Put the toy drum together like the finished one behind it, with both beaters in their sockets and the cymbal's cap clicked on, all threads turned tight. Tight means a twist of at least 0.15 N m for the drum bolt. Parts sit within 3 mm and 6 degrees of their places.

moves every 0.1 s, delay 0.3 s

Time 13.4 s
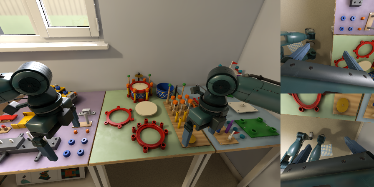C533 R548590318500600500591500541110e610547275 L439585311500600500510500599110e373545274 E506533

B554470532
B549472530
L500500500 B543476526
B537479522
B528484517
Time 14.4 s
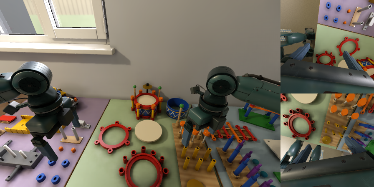C533 R548591318500600500591500541110e611547279 L439585311500600500510500599110e374545275 E506533

hold
hold
E498505
E490523
E480547
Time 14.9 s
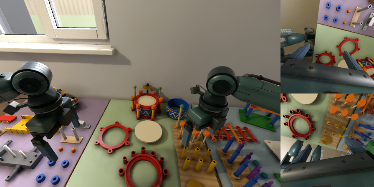C533 R548590318500600500591500541110e611547280 L439585311500600500510500599110e374545275 E506533

E475560
E478553
hold
hold
hold
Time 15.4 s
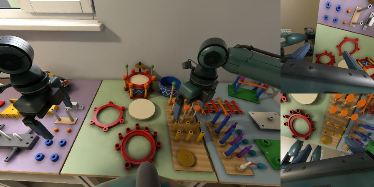C543 R541586323500600500588500548110e607542290 L433581308500600500502500600110e371540268 E502543

hold
hold
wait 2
R499507500500507500460 L500511500500500500490
R498514501500514500460 L500523500
R497521501500517500460 L500531501
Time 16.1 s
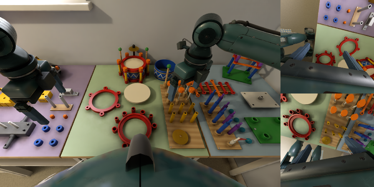C548 R538584326500600500586500551110e605541295 L430579306500600500499500600110e370539264 E500548

R496525501500518500460 L500531501
R497527501500518500460 L500520500
R497527501500517500460
R497528501500517500463
R497527502500516500500
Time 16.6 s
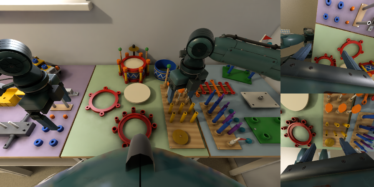C548 R537594326500600500597500526073e604545295 L430592307500600500499500600100e369542263 E500548

R499519501500510500500
R500510500
R500504500
R500501500500500500500
hold
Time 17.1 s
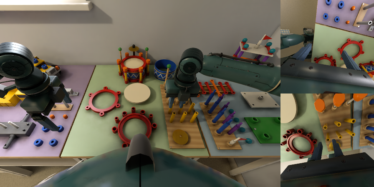C548 R535607327500600500600500501032e603552295 L430593306500600500499500600100e369543263 E500548

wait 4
R501514497
R501527494501500500500
R501528495e502509496
R501522498
R500519500
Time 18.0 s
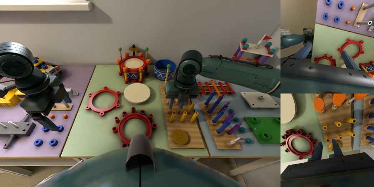C548 R536610326500600500600500501032e603553294 L430593307500600500499500600100e369543263 E500548

R500518499
R500511500
hold
hold
hold
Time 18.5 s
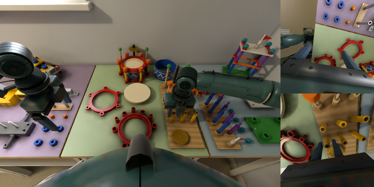C548 R536622325500600501600500501032e603558293 L430593306500600500499500600100e369543263 E500548

R500499500500500500476
hold
hold
hold
hold
hold
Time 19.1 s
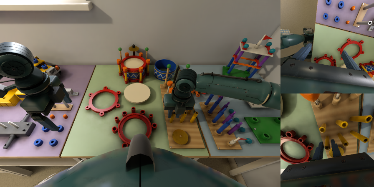C548 R536623325500600501600500501021e603558293 L430593307500600500499500600100e369543263 E500548

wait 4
R500496500
R500488500
R500482500
R500480500
R491482502500502500500
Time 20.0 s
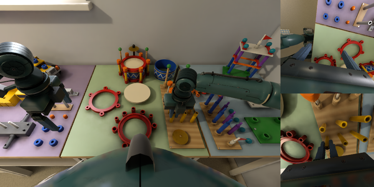C548 R536622325500600501600500501014e603558293 L430593306500600500499500600100e369543263 E500548

R475487504500504500500
R461492507500505500500
R455496508500505500500e461500524
R454499508500506500500
R453500508500506500500
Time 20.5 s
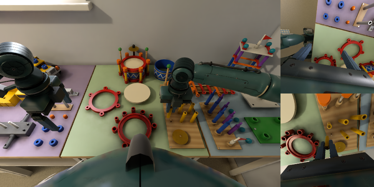C548 R529613326500600501600500497014e599555296 L430593307500600500499500600100e369543263 E500548

R453500508500506500500
R453500508500506501500
R453500508501506501500
R454500508501506500500
R457503507500506500500e456498504
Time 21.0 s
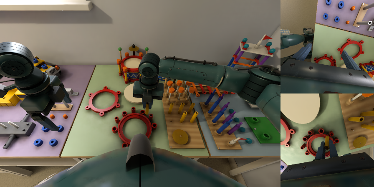C548 R504612330501600500599499486014e577556307 L430593306500600500499500600100e369543263 E500548

R460508507500505500500
R471511505501504501500
R487510502
R498506501
hold
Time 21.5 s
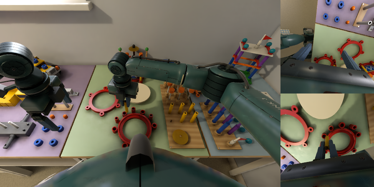C548 R480615334501600500597499476014e552557310 L430593307500600500499500600100e369543263 E500548

hold
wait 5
R500503500500500499500
R500506500
R500507499
R500508499
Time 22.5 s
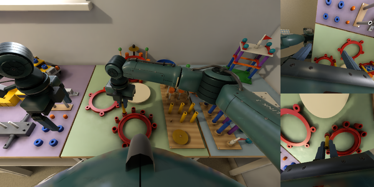C548 R479617335500600501597500475014e549558309 L430593306500600500499500600100e369543263 E500548

R500509500
R500510500
R500506500
R500502500
hold
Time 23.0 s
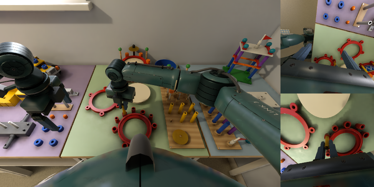C548 R479621335501600501597499475014e548560308 L430593307500600500499500600100e369543263 E500548

hold
R500501500500500500518
hold
hold
hold
hold
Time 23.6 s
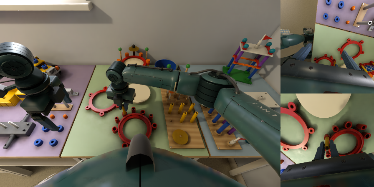C548 R479622335501600500597499475022e548561308 L430593307500600500499500600100e369543263 E500548

hold
hold
hold
R500491500
R500475500
R507465501500499500500
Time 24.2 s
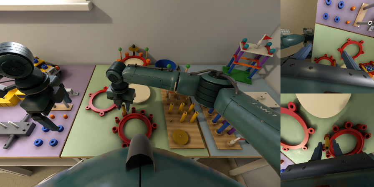C548 R479622335501600501597499475032e548561308 L430593307500600500499500600100e369543263 E500548

R519465501500497500500e521481506
R533475502500496500500
R543489502500495500500
R549498502499494500500
R550500502499493500500
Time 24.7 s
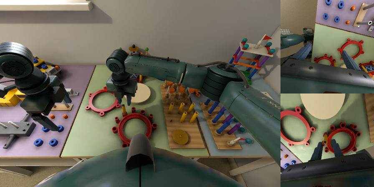C548 R482610335500600501597500477032e553555310 L430593307500600500499500600100e369543263 E500548

R551500503500493500500
R551501502500493500500e544494488
R550501502499494500500e541493486
R549500503499494499500
R545505502500494499500
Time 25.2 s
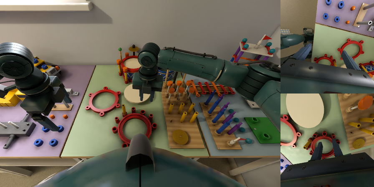C548 R508607336500600501599500488032e577554307 L430593306500600500499500600100e369543263 E500548

R537515501500495500500
R525519501500497500500
R511515501
R502507501
hold
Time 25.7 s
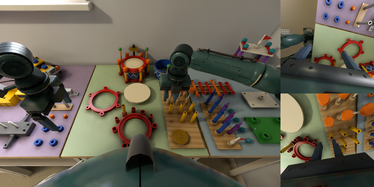C548 R533609337500600501600500499032e597553299 L430593307500600500499500600100e369543263 E500548

hold
hold
hold
hold
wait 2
R500510500500499500500
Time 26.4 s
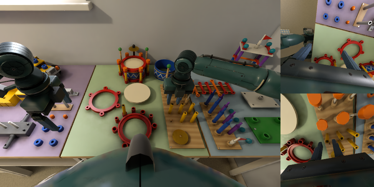C548 R536614337500600500600500500032e598554297 L430593307500600500499500600100e369543263 E500548

R500519500
R500522500
R500519500
R500512500
hold
hold
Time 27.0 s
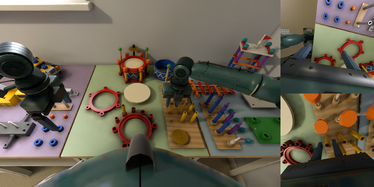C548 R536621337500600500600500501032e598557297 L430593306500600500499500600100e369543263 E500548

hold
R500500500500500500476
hold
hold
hold
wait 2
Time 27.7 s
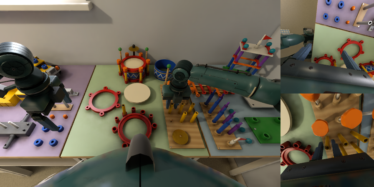C548 R536623337500600500600500501023e597559296 L430593307500600500499500600100e369543263 E500548

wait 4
R500495500
R500488500
R500482500
R500480500
R491482497499499500500
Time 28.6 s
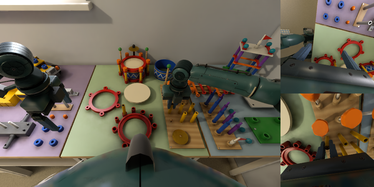C548 R536622337500600500600500501014e597558296 L430593306500600500499500600100e369543263 E500548

R475486491499497500500e486494511
R462491487500496500500e477496515
R456496485500495500500
R455500483500495500500
R453501483500495500500
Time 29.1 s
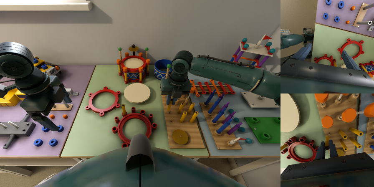C548 R529612335500600500600500504014e593554301 L430593306500600500499500600100e369542263 E500548

R453501483500494500500
R454500484500494500500
R454500484500495500500
R455500484500495500500e460500507
R454500483500495501500e459500505
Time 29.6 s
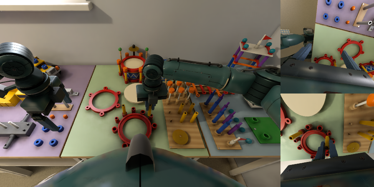C548 R506612327501600500599499513014e578557306 L430593306500600500499500600100e369543263 E500548

R454500484500495501500e457499503
R456504485500495500500
R460508486500496500500
R472511489500497501500
R488509495
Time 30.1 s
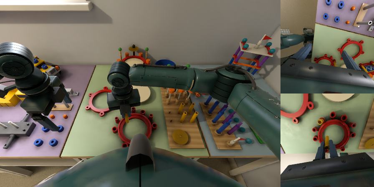C548 R481612318501600500598499522014e555558310 L430593306500600500499500600100e369543263 E500548

R497506499
R500503501500500500500
hold
hold
hold
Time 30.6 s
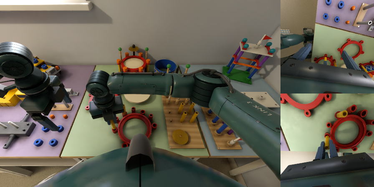C548 R469617314500600500596500527014e543560308 L430593307500600500499500600100e369543263 E500548

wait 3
R500502500501500500500
R500504500
R500506500
R500508500
R500510500
R500510500
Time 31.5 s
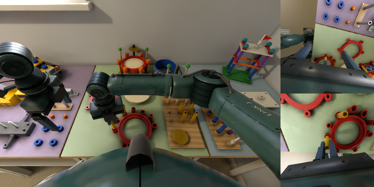C548 R469618314500600501596499527014e543560308 L430593307500600500499500600100e369543263 E500548

R500506500
hold
hold
R500500500500500500518
hold
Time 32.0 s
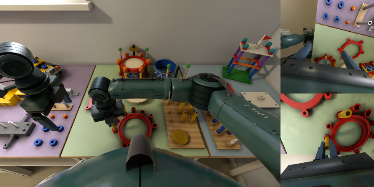C548 R469622314500600501596499527014e543562307 L430593307500600500499500600100e369543263 E500548

hold
hold
hold
hold
hold
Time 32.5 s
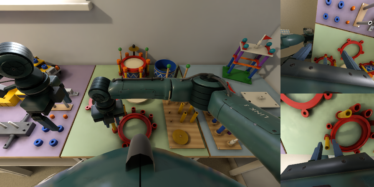C548 R469622314500600501596499527032e543562307 L430593306500600500499500600100e369543263 E500548

hold
R500491500
R500476500
R507466501500498500500
R520466502500494500500
R533474505500491500500e533484507
R543488506500488500500
